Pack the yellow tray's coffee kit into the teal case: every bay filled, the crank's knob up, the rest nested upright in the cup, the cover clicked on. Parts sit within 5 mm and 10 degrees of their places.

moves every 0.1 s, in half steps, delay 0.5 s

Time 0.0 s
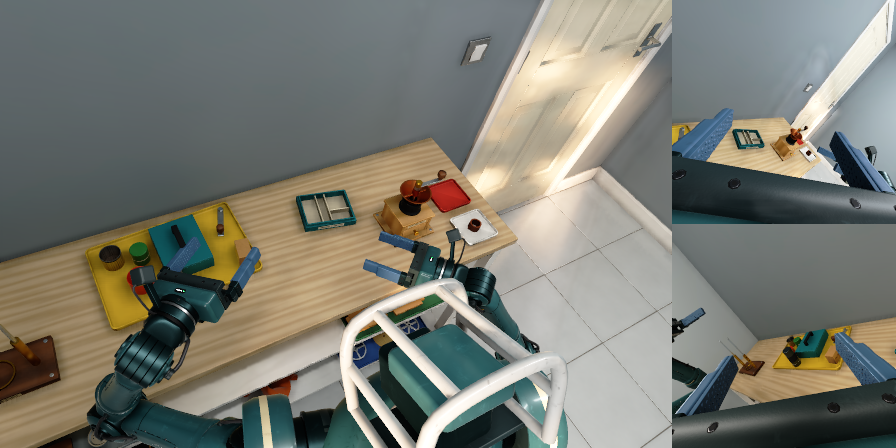C552 R544697392408507538538535585110e639752359 L476665365537506593589467467110e430733316

hold
R500496500 L500496500
R500484500e500484500 L500484500e500484500
R500468500e500466498 L500468500e502468500
R500454500e500456502 L500454500e498454500
R500450500e497452508 L500450500e494448500
R500452500e497454508 L500452500e496450500
R500458500e500460500 L500458500e500458500
R500458500e500460500 L500458500e500458500
R500460500e500460500 L500460500e500460500
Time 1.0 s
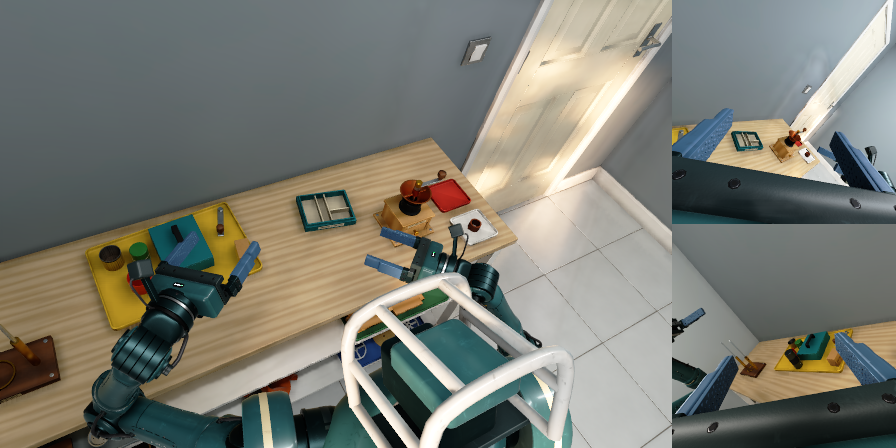C552 R544692392408507538538535585110e639749360 L476659365537506593589468467110e430729316

R500464500e500462498 L500462500e502464500
R500466500e502464494 L500466500e504466500
R500474500e505468488 L500474500e508478501
R500488500e503484490
hold
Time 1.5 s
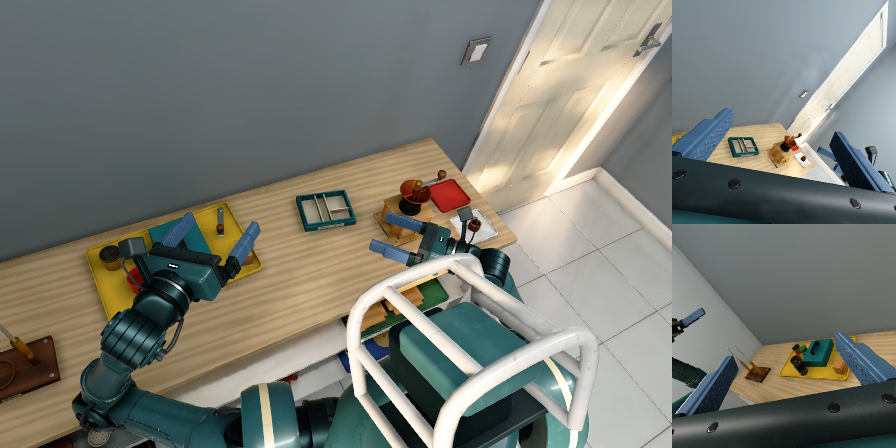C552 R544679392408507538538535585110e639736361 L476647365537506593589467467110e429715316

L500500500
hold
hold
hold
B500500494
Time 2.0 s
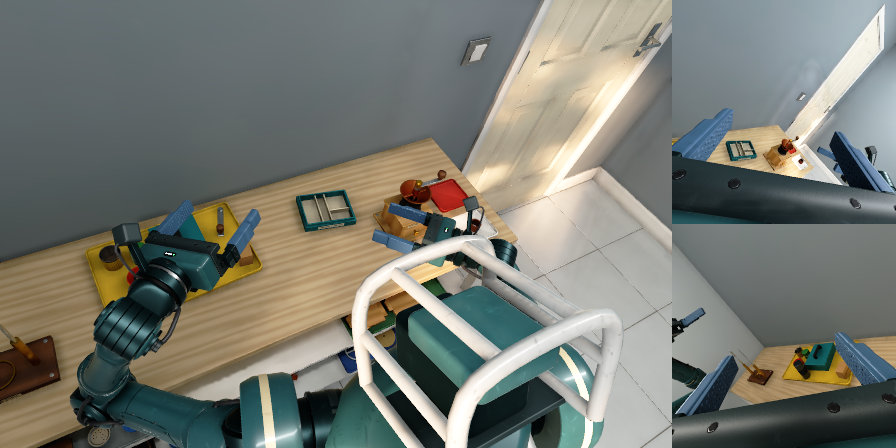C552 R544673392408508538538535585110e640728359 L476640365537506593589468467110e431708316

B500501483
B500502471
B500502461
B500503451
B500503442
B501504435
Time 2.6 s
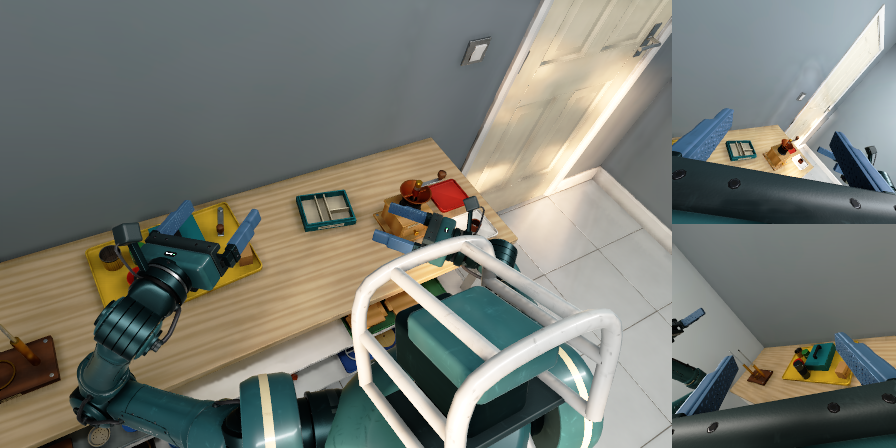C552 R545673392408507539539535585110e640728359 L476640365537506593588467467110e431708317

B501504430
B500504426
B500504423
B501504423
B501504425
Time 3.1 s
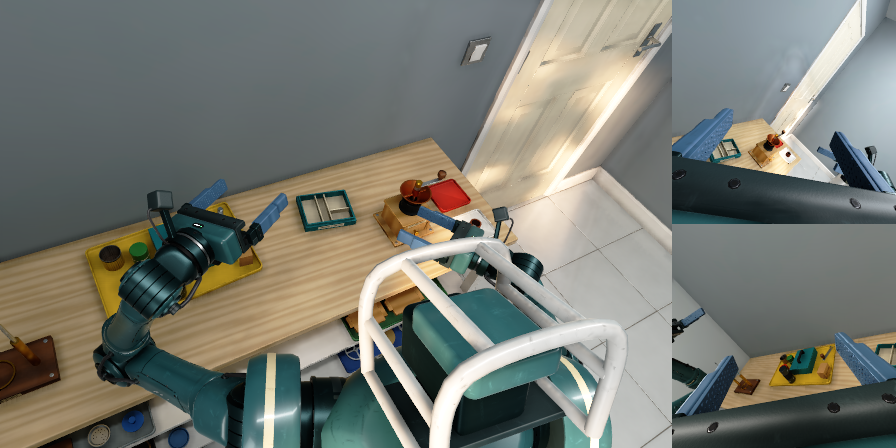C552 R560673392416507553552535578110e648728344 L488640377552506585582467453110e435708336

B500504429
B500504434
B500503441
B500503449
B500502459
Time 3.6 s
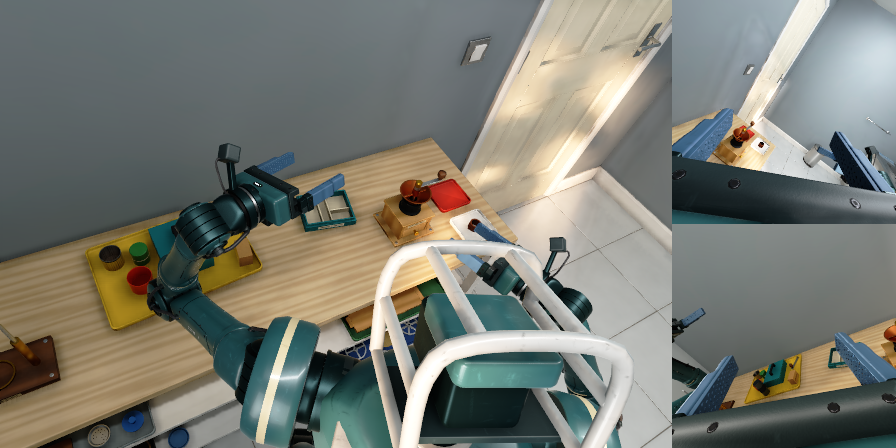C552 R586673386434507575572535560110e658728315 L513640392574506567565468432110e451708368

B501502470
B500501481
B500501491
B502505492
B504512484
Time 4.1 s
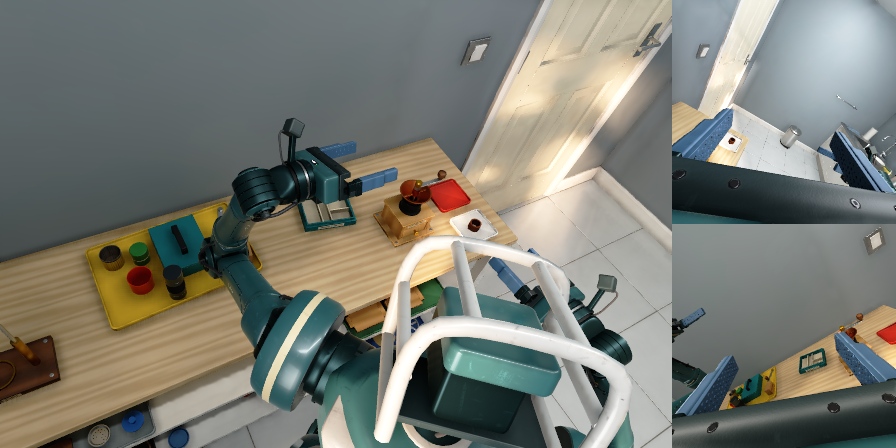C552 R606673376454507588584535541110e659728290 L537640399588506548547467418110e471708390

B507520472
B509526463
B510528460
B510527463
B508522470
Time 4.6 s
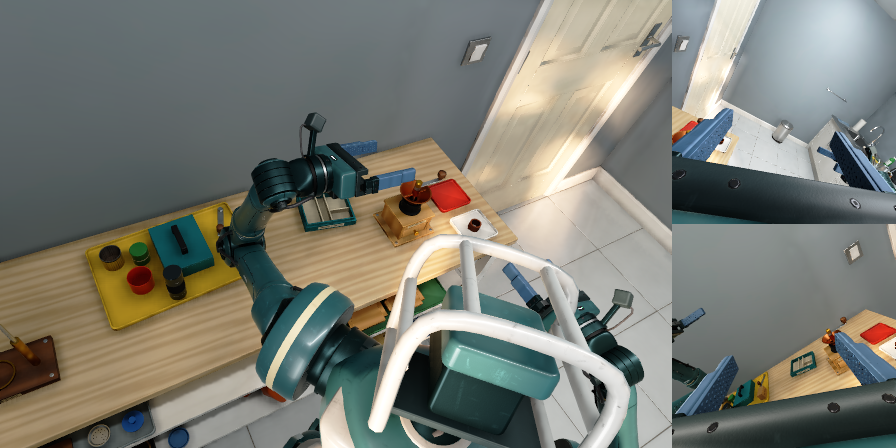C552 R612673372460507591587535535110e658728283 L544640400591506541541468415110e477708397

B505514480
hold
hold
hold
hold
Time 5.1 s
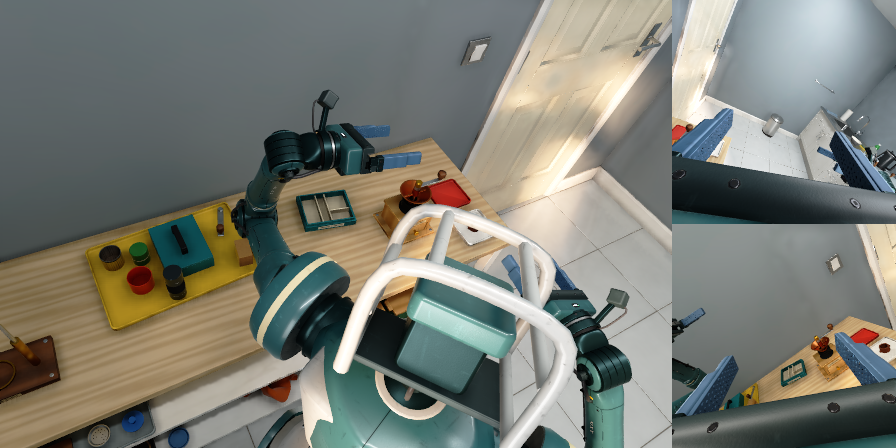C552 R613673375472508596591535523110e648728280 L550640412595506529530467410110e483708416

hold
hold
hold
L486512503500500500460
L469528506500500502460
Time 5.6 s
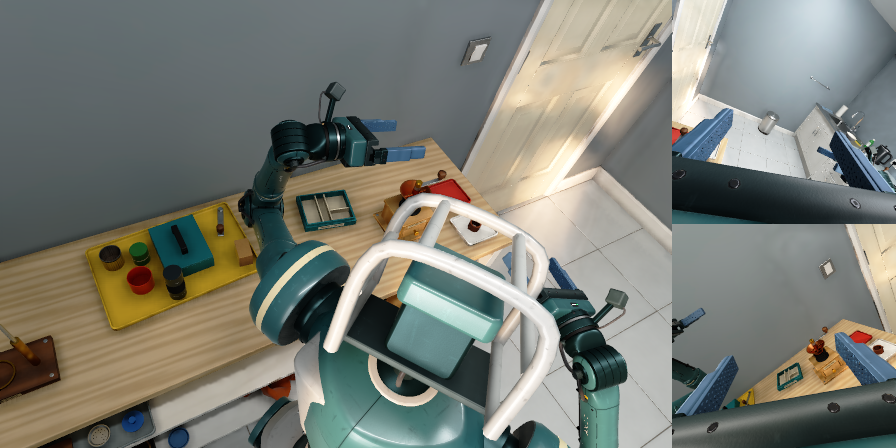C552 R614673375476507597591535520110e645728280 L552640414596506526527468409110e485708421

L451548508500502504460
L435562509
L427570512500502504500e493576439
L425572512500502506500e462570425
L423574512500502506500e449562412
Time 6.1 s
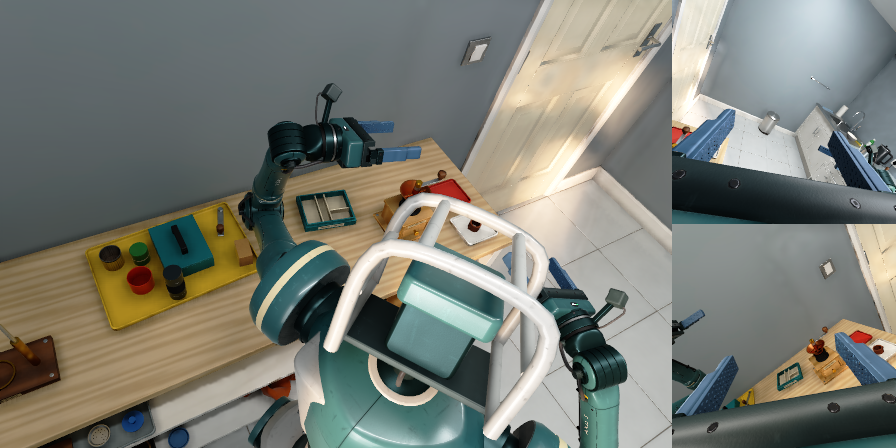C552 R614673375476507597591535520110e645728280 L549642415596506526527468409101e486710421

L423572512502502504500e448556403
L423572512502502504500e448544401
L423572512500502506500e448532399
L421574512500502506500e461522413
L421574510e485520435
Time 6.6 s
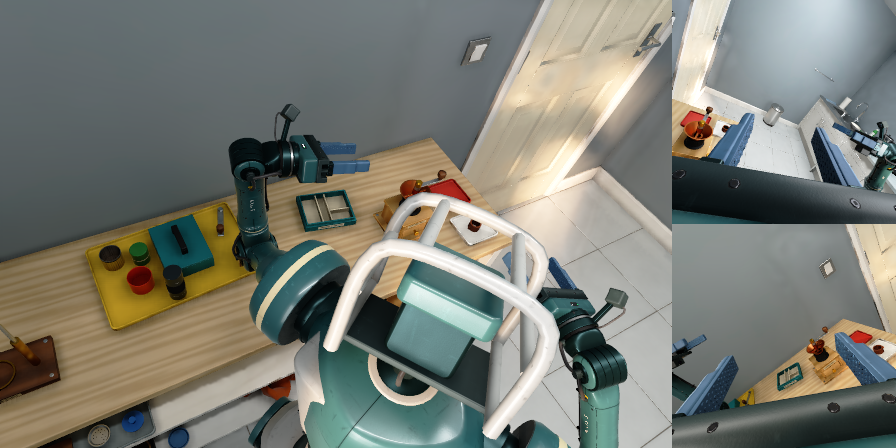C552 R614673376476507597591535520110e645728280 L531660418597509524526469409066e484728406

L423574508500498506500e502518452
L426574502499494508500
L426574496501488508500
L424574492501484510500
L425576486499480510500
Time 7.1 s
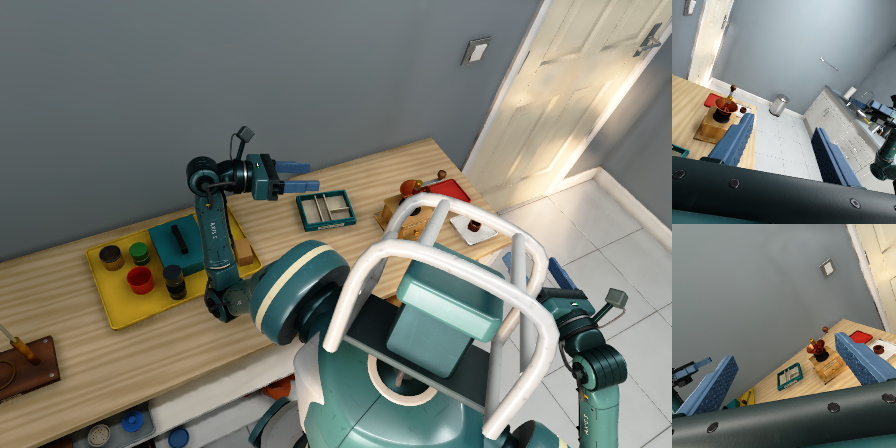C552 R614673375476507597591535520110e645728280 L510679421597513523526470408066e471740380

L427576482499476510500
L430574476501470512500
L432570472501468512500e522510434
L434566469501466512500
L438564469501466512500
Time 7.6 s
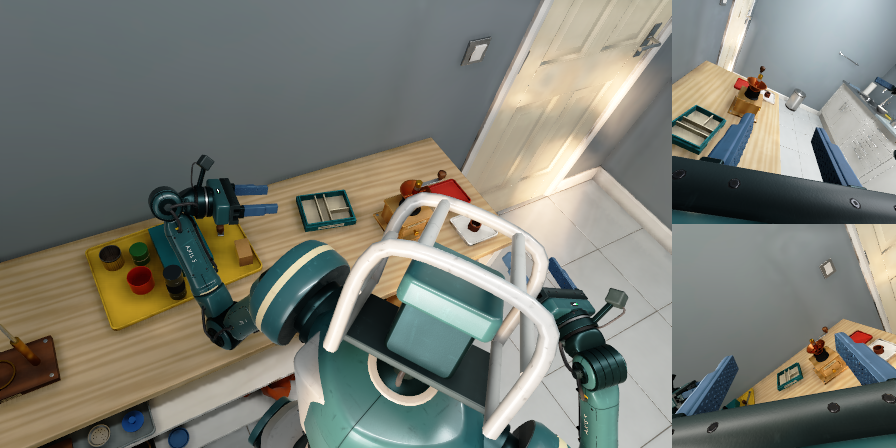C552 R614673376476507597591535520110e645728280 L489700421593519533537473411066e473744367

L442562469501466512500
L442558467501466512500
L443558465501464510500e541506467
L443558465501464510500e542506479
L441558467501466510500e543510510
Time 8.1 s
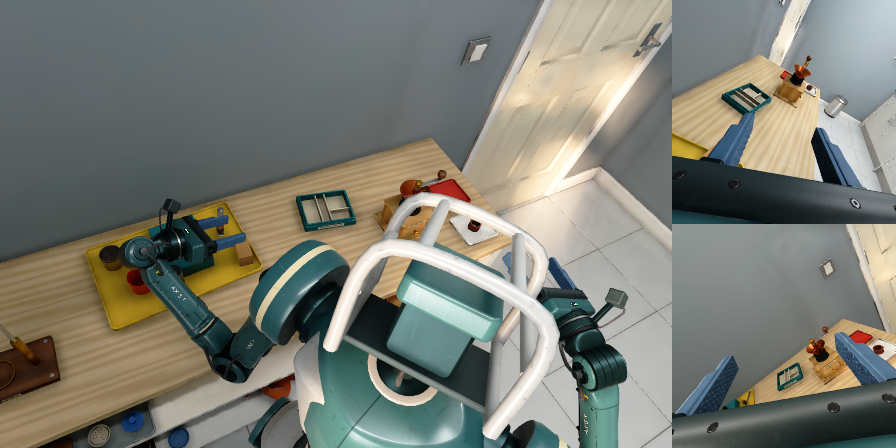C552 R614673375476507597591535520110e645728280 L470719414577526558564479426066e479748350

L441558467499466512500e541512534
L442558467499466510500e537510541
L443558465501466510500e529508533
L441558465501466512500e524504526
L442556467499466510500e518502520
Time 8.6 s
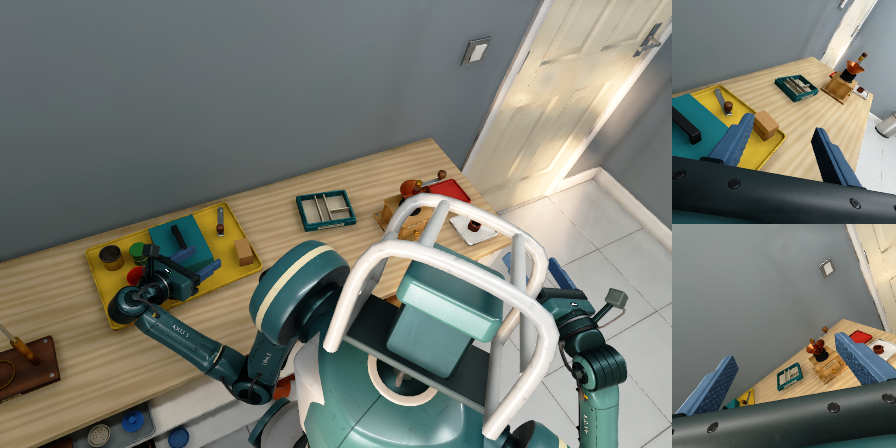C552 R614673375476508597591535520110e645728280 L454736405550532580586487451066e490750339

L455548482499474508500e514502523
L472540500500484506500e510502523
L488522505500492504500
hold
L500500500
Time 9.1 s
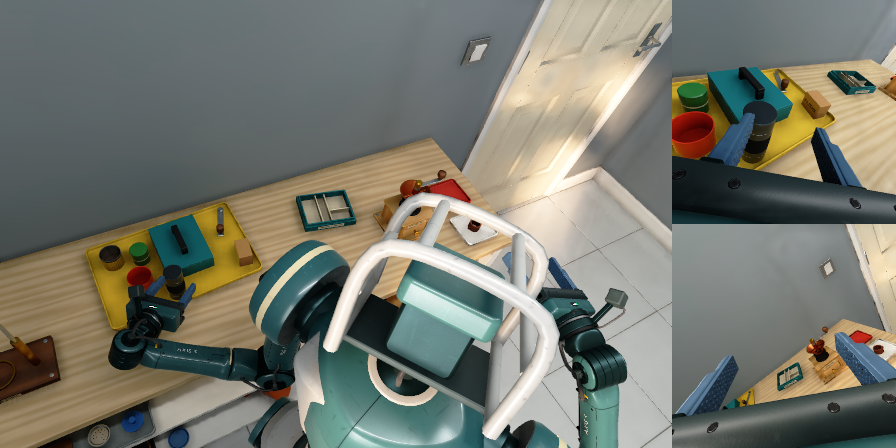C552 R614673375476507597591535520110e645728280 L437752395518534592598497482066e499752348

hold
L500502504500500500492
L502512522502500500500e506500498
L505524543504500500492
L504528547
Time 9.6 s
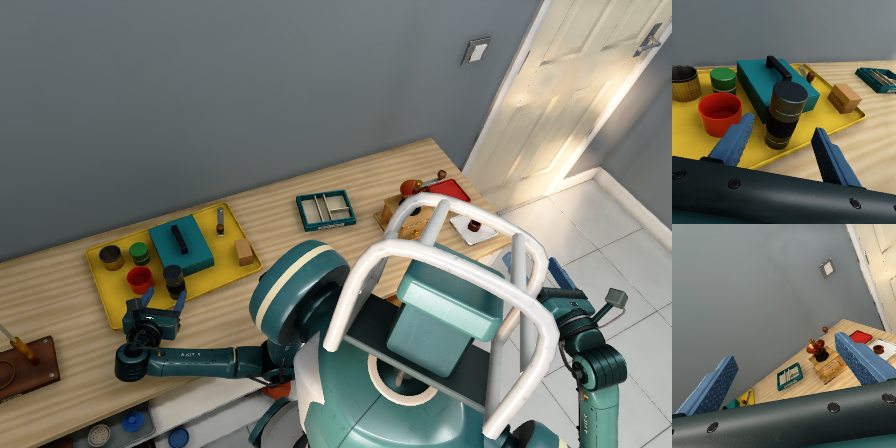C552 R614673375476507597591535520110e645728280 L432759394507534594600500493066e501752351

L503522538502498500500e509500507
L502514522
L501506508
hold
hold
